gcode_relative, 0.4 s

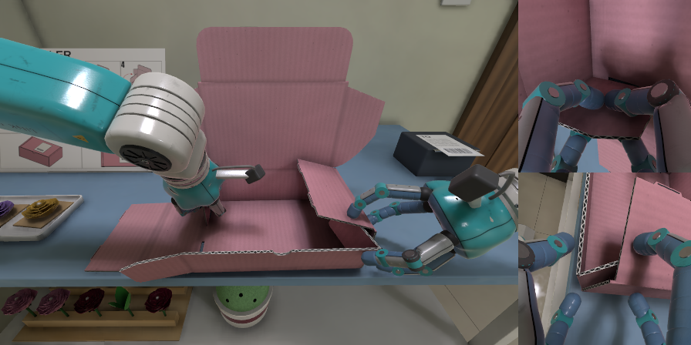R 362 -146 66, 22 76 -62, 89 -41 -19, 66, tips 0 -40 123, 39 0 123, 0 40 123, -40 0 123. L 473 95 40, 54 2 -84, -57 -72 -39, 4, tips 0 9 117, 10 0 117, 0 -8 116, -7 0 116. Base. Head 0 32. Camera 165 0 289, 85 0 -53, 0 -100 0

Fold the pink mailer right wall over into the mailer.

T1 G91 G1 X11.3 Y1.2 Z-2.2 A0.2 B-7.9 C-0.5 S65.6
T1 M100 (index) 1.1 0.0 0.5
T2 G91 G1 X0.0 Y0.0 Z0.0 A0.0 B0.0 C0.0 S0.2
